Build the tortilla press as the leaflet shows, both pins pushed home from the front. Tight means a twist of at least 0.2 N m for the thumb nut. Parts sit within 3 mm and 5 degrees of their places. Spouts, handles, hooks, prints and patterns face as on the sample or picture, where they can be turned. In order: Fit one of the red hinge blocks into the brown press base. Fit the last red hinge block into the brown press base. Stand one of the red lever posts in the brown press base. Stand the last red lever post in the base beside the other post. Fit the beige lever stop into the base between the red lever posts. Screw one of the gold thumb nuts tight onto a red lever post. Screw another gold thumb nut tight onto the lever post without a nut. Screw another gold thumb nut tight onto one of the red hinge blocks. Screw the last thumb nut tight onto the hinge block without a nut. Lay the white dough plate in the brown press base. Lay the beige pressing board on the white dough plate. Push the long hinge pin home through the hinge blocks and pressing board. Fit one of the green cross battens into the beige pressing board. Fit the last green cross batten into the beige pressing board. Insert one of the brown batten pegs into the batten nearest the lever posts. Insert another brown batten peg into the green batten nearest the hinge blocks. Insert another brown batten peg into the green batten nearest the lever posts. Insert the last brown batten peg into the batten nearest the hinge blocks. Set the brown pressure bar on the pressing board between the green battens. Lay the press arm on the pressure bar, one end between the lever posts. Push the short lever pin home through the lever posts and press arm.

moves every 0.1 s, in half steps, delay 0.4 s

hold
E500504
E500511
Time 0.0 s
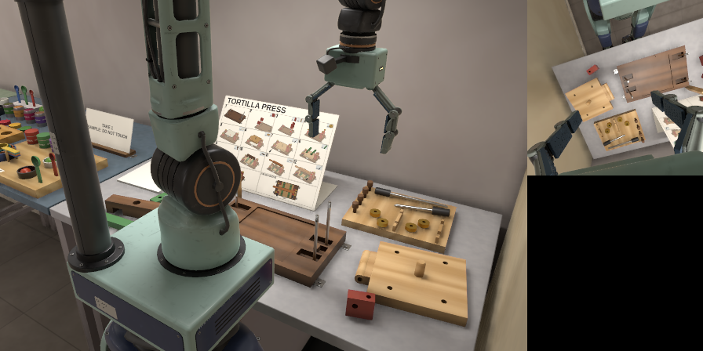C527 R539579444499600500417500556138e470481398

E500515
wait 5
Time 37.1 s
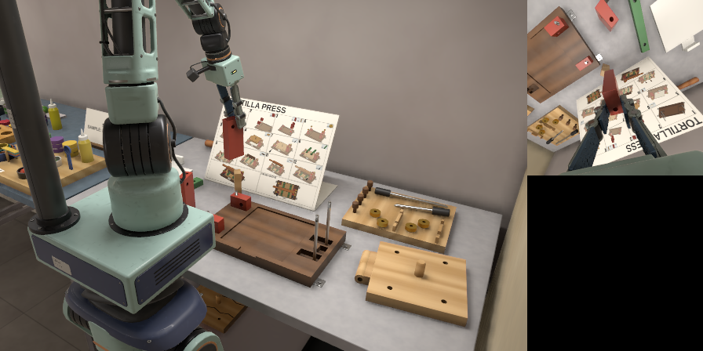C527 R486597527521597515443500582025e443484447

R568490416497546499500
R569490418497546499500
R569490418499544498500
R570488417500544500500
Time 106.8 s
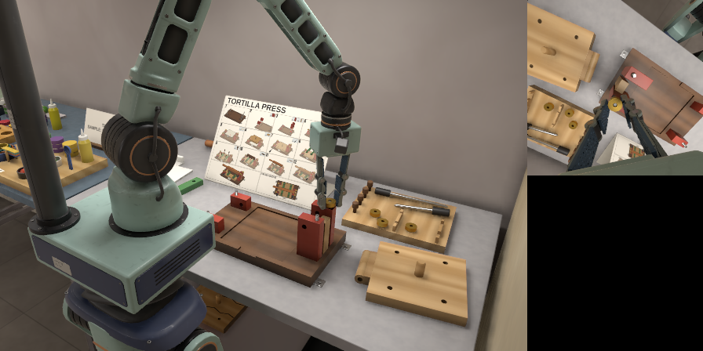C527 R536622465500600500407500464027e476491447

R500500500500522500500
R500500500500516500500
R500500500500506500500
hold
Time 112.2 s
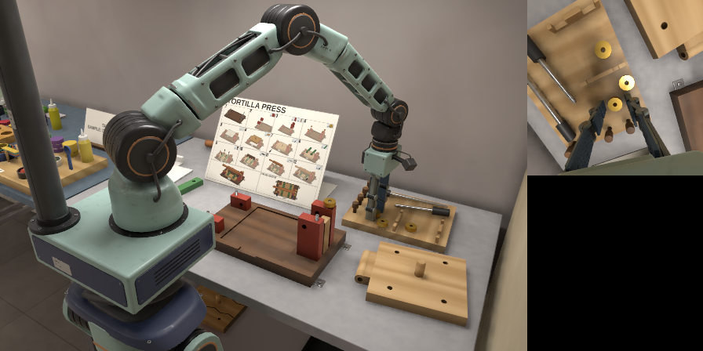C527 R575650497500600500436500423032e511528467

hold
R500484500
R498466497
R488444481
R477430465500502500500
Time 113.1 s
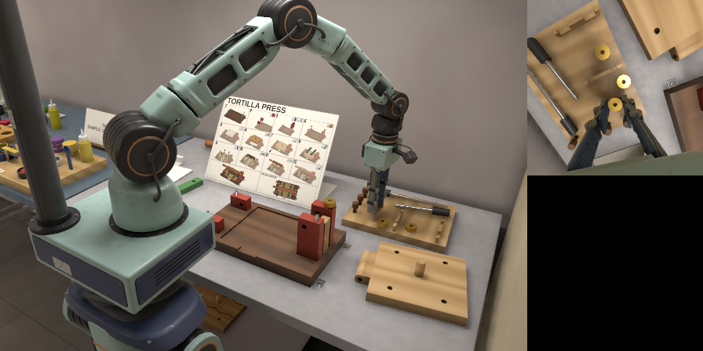C527 R573641495500600500436500423028e506519463

R439442434498502501500
R433450436498502501500
R431462433
R427470430499502503500
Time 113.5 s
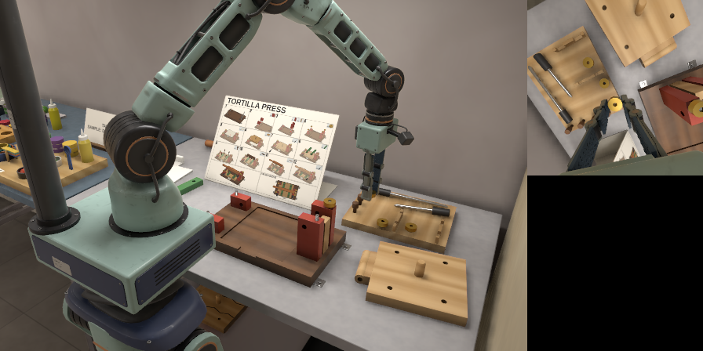C527 R563624483500600501435501424028e494503454

R423478431
R422486434499502503500
R425498439
R434508445498502501500
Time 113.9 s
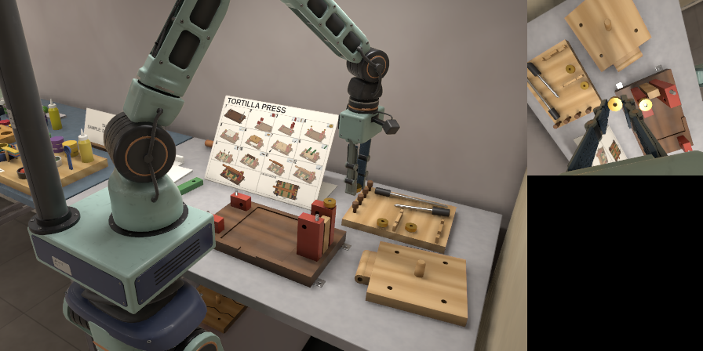C527 R546614466501600501434501425028e479491444

R459520465
R480526484
R494520494
hold
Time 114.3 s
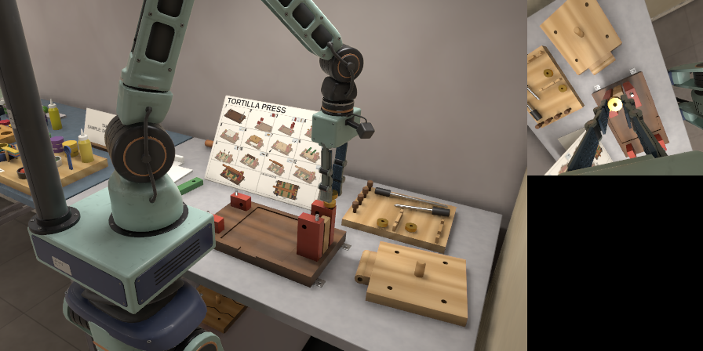C527 R531612454500600501433501426028e466485436

hold
hold
hold
hold
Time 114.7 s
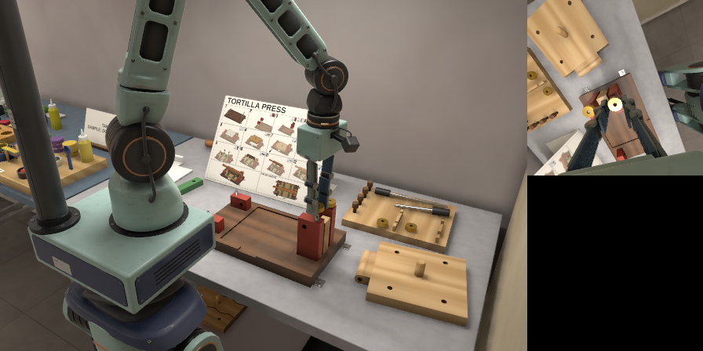C527 R527617451500600500433500426028e466485436

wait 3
R500502500
R500506500
R501510502
R500510500
R500508500
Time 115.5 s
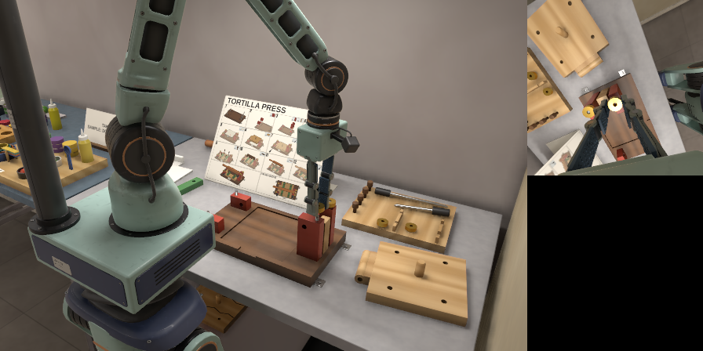C527 R527617451500600500433500426028e466485436

R498508501
R498510501
R500510500
R500508500
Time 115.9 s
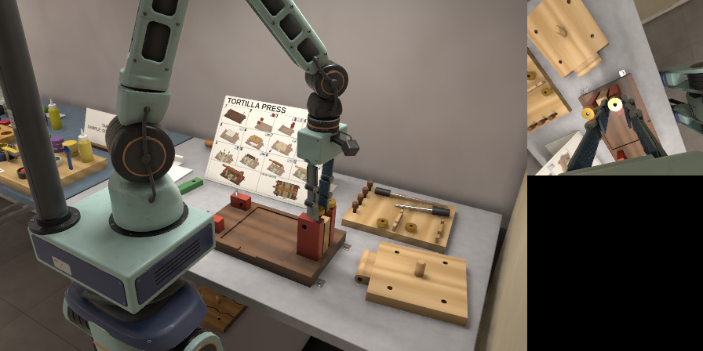C527 R527619451500600500433500426028e468486436

R500508500
R500500500
hold
hold
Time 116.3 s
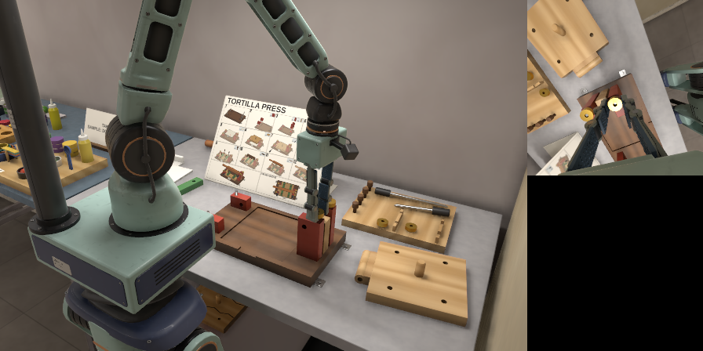C527 R527621451500600500433500426028e469486437

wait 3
R500500500500544500500
R500500500500588500500
R500500500500602500500
R500500500501604502500
R500500500501604502500
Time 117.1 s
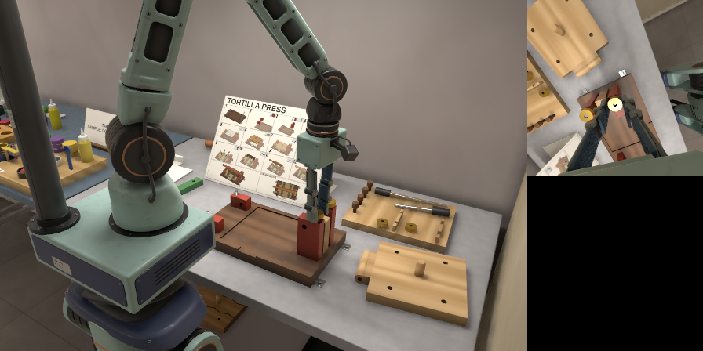C527 R527621451500600500423500436028e469486437

R500500500501604502500
R500500500501604502500
R500500500501604502500
R500500500501604502500
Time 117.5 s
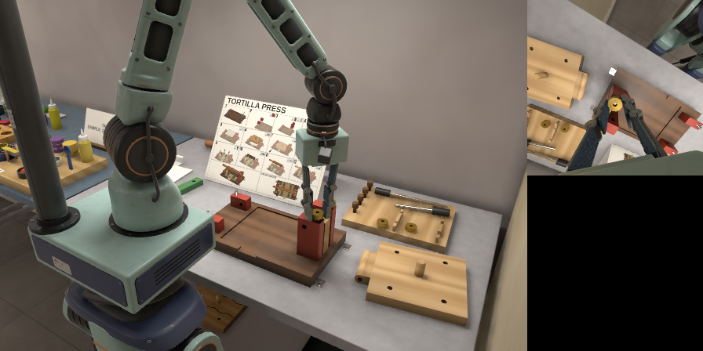C527 R527621451500600500400500500028e469486440

R500500500501606502500
R500500500501604502500
R500500500503606501500
R500500500503606501500
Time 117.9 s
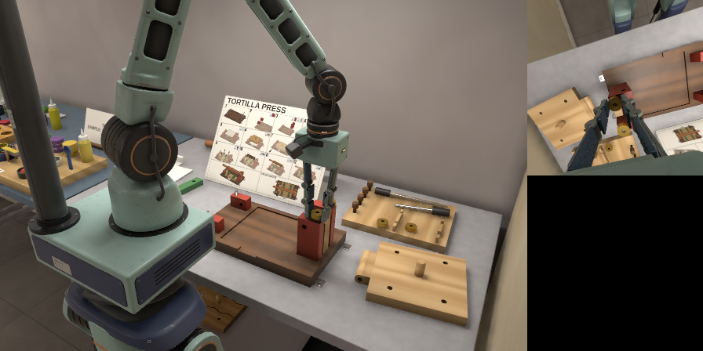C527 R527621451500600500430500571028e468487442

R500500500503606501500
R500500500503604501500
R500500500503604501500
R500500500502606499500e491504527
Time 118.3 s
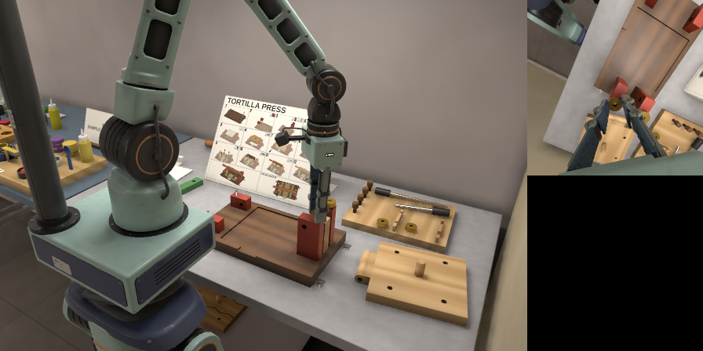C527 R527621451500600500501500600028e467487446

R500500500502606499500
R500500500502602499500
R500500500501604497500
R500500500499602498500
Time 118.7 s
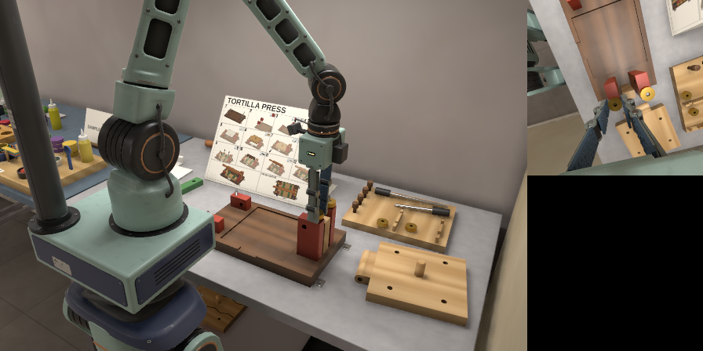C527 R527621451499600500573500569028e466488451

R500500500499604498500
R500500500499606498500
R500500500499606498500
R500500500499604498500
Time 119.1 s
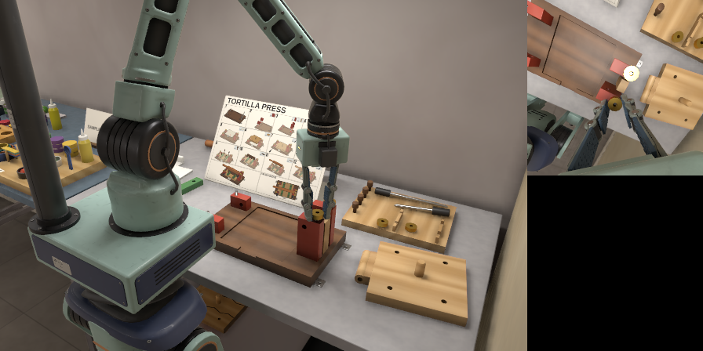C527 R527621451499600501600501497028e465489457

R500500500499604498500
R500500500499604498500
R500500500500602500500
R499502498498602501500e496548571
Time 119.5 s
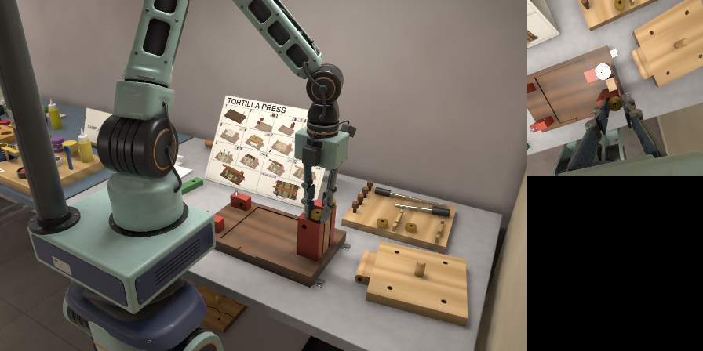C527 R527621451500600500560500420028e463493466

R499502498498598501500e493574597
R500500500499560498500e494564573
hold
R500500500500502500500
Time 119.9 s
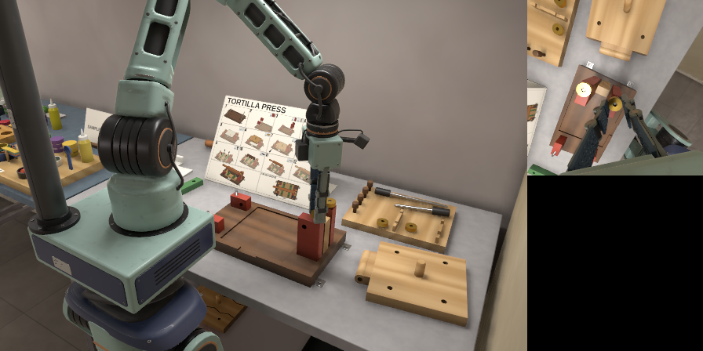C527 R527621451500600500494500400028e461500479

hold
R500500500501500502510
R500500500501496502500e503506505
R499500498500486500500e500512512
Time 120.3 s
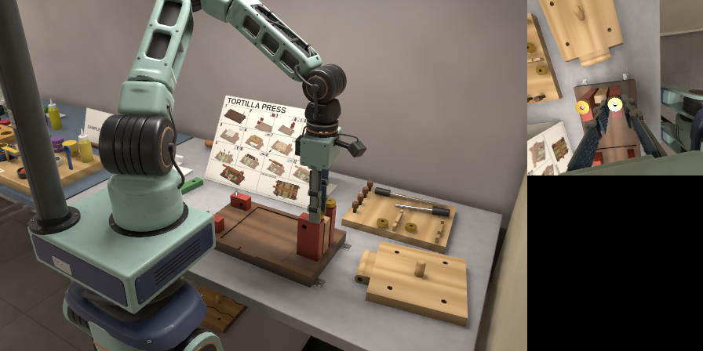C527 R527621451500600500459500409028e460508488

R499500498500450500500e500500500
R500500500500414500500
R502500499498400501500
R500500500500398500500e505450440
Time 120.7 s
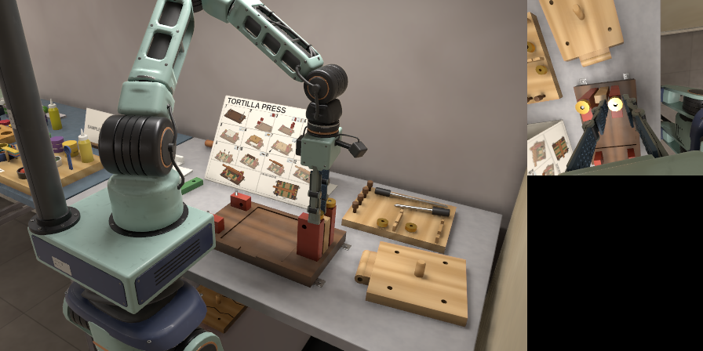C527 R527621451500600500463500407038e460509489

R501500502500396500500
R500500500500398500500
R500500500500394500500
R500500500500394500500
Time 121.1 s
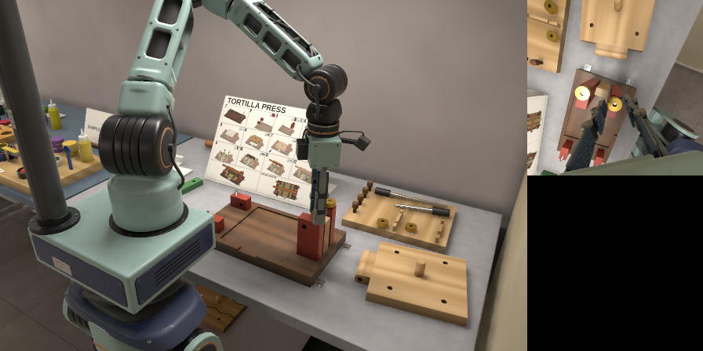C527 R527621451499600500533500406038e461502480

R500498500500398500500
R500498500500396500500
R500500500500396500500
R500500500500396500500
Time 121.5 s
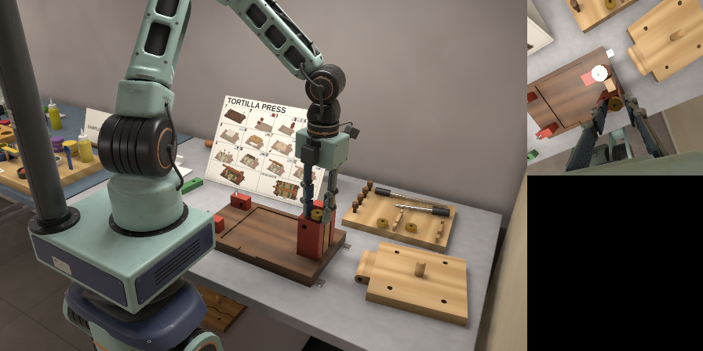C527 R527621451499600500590500457038e463494469

R500500500500398500500
R500500500500396500500
R500500500500396500500
R500500500500396500500
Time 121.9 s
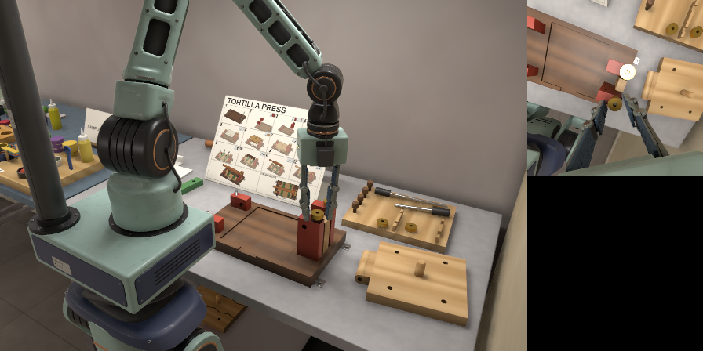C527 R527621451500600500597500524038e464490458

R500500500500396500500
R500500500500396500500
R500500500500398500500
R500500500500398500500
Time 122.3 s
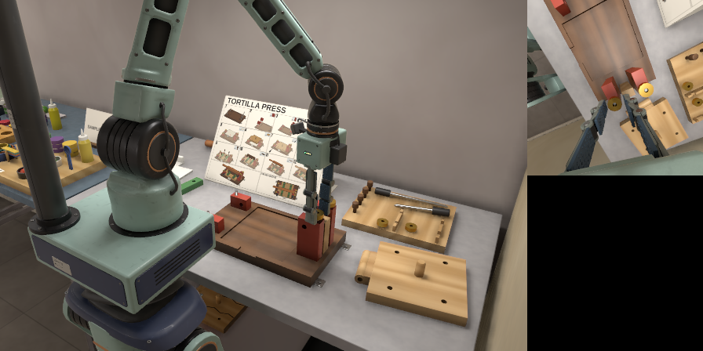C527 R527621451500600500551500586038e466488451

R500500500499396498500
R500500500499396498500
R497500499498398501500
R500500500498396501500
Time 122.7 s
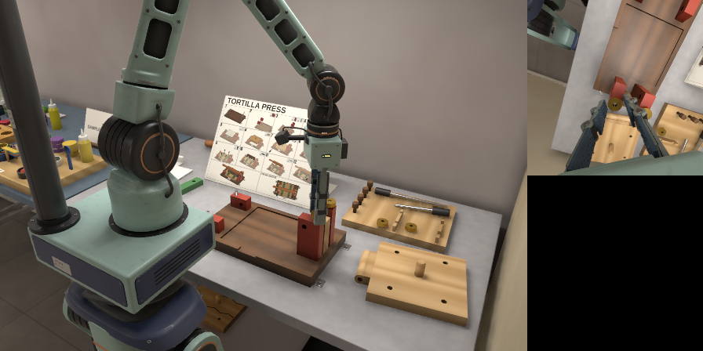C527 R527621451500600501465499594038e467487446

R500500500500396500500
R500500500500396500500
R500500500500396500500
R500500500500402500500
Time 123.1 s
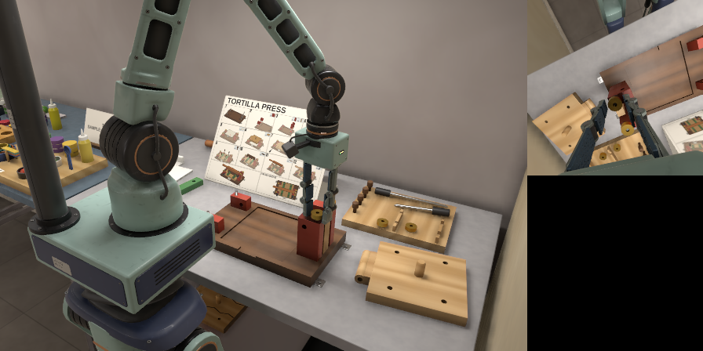C527 R527621451500600500413500550038e468487443

R500500500500440500500
hold
R500500500500498500500
hold
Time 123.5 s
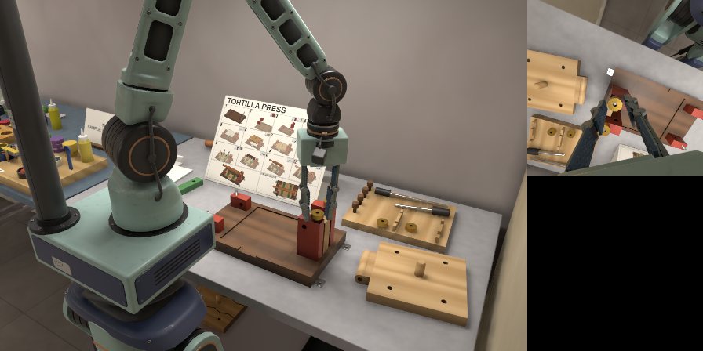C527 R527621451500600500406500465038e469486439

R500500500500502500481
R500500500500504500500
R500500500500514500500
R500500500500548500500
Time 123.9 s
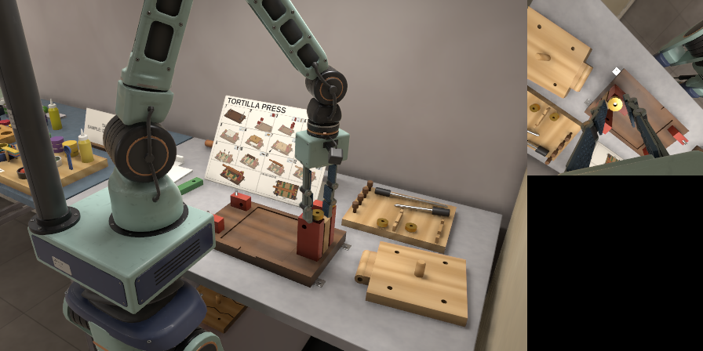C527 R527621451499600500410500457038e469486439

R500500500500584500500e495502518
R500500500500600500500
R500500500500602500500
R500500500500604500500
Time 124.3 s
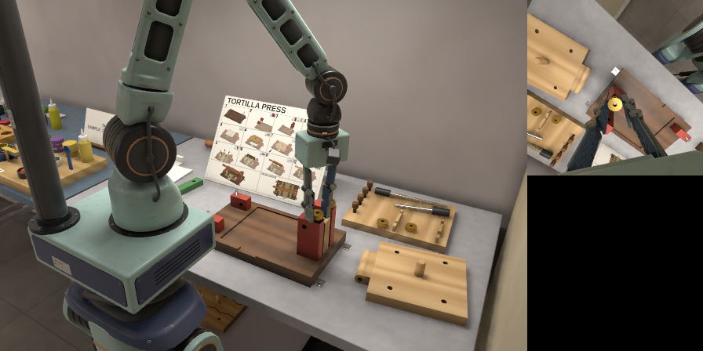C527 R527621451500600500404500473028e469486440

R500500500500602500500
R500500500500600500500
R500500500500600500500
R500500500502602499500
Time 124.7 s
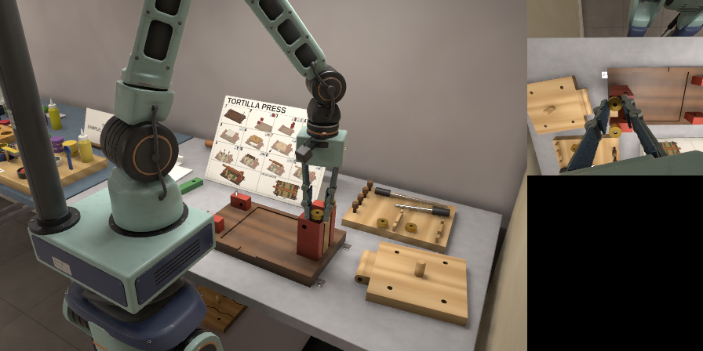C527 R527621451500600500412500548028e468487444

R500500500502602499500
R500500500501602502500
R500500500501604502500
R500500500502602499500e494506528
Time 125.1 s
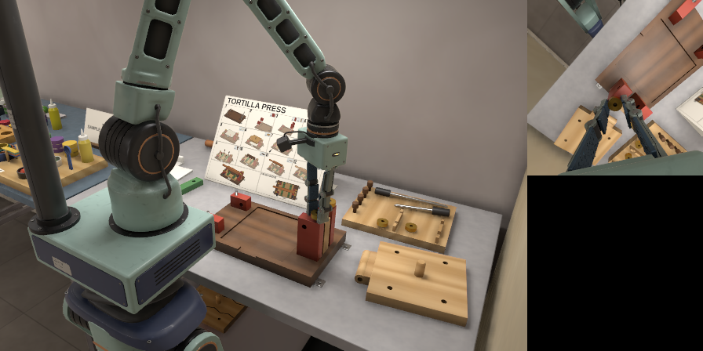C527 R527621451500600500480500598028e467487447

R500500500502600499500
R500500500502602499500
R500500500502600499500
R500500500502602499500
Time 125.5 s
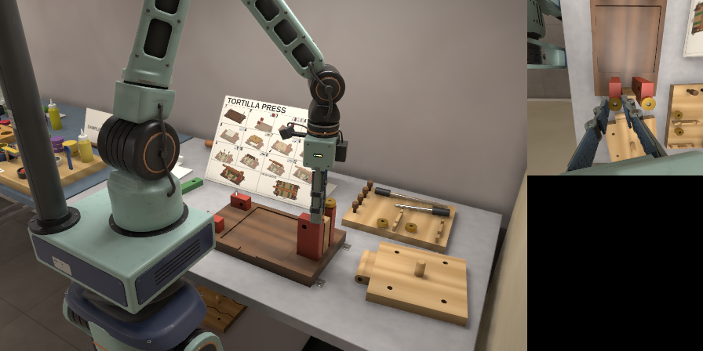C527 R527621451500600500546500589028e466488452

R500500500502602499500
R500500500500600500500
R500500500500600500500
R500500500499602498500
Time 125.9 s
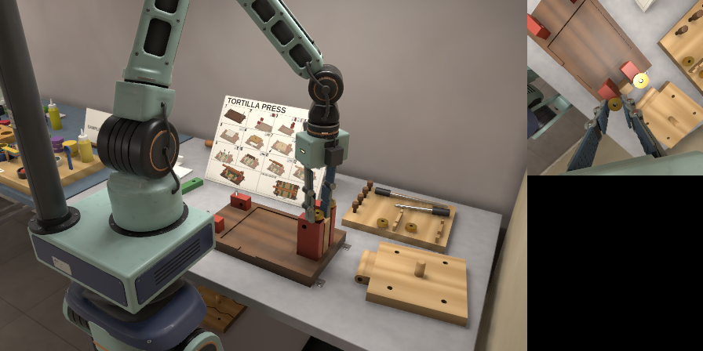C527 R527621451499600500595501530028e465490459

R500500500499602498500
R500500500500600500500e491530556
R500500500500602500500
R500500500500604500500
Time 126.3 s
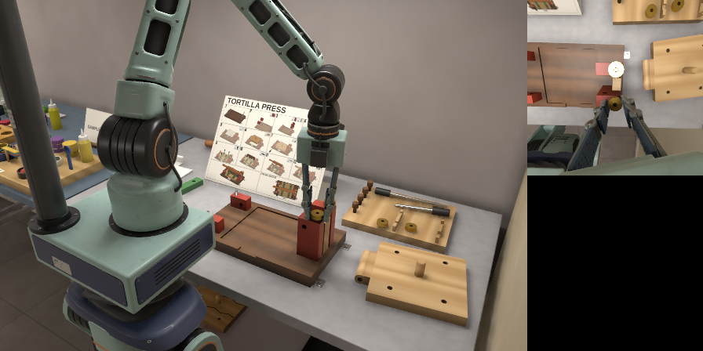C527 R527621451499600500589501455028e463494467

R500500500500594500500
R500500500500558500500
R500500500500520500500
hold
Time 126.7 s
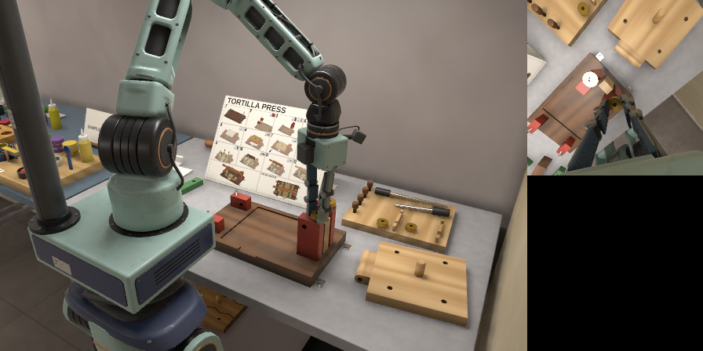C527 R527621451500600500523501403028e461501479

hold
R500500500500496500510
R500500500500486500500
R500500500500450500500
